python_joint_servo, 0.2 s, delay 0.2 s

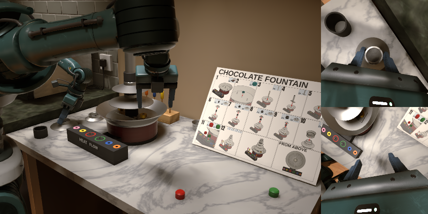R joints 119 65 -122 124 -81 54 -5, 413 -196 214, 21 36 -91, 86 -50 0, 78. L joints 81 56 -115 113 -96 88 -154, 290 306 32, -39 27 -88, 56 83 0, 52. Torso joints 504. Base. Camera -63 -882 487, 55 77 -32, 81 -58 1
right.servo_j([2.070, 1.128, -2.134, 2.165, -1.416, 0.941, -0.093])
right.gripper.move(0.078)
left.servo_j([1.408, 0.979, -2.007, 1.972, -1.680, 1.532, -2.696])
left.gripper.move(0.052)
torso.move(0.504)
base.move(0.000, 0.000, 0.000)

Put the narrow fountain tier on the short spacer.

right.servo_j([2.069, 1.128, -2.134, 2.163, -1.415, 0.941, -0.094])
left.servo_j([1.513, 1.011, -1.911, 2.044, -1.532, 1.640, -2.590])
left.gripper.move(0.042)
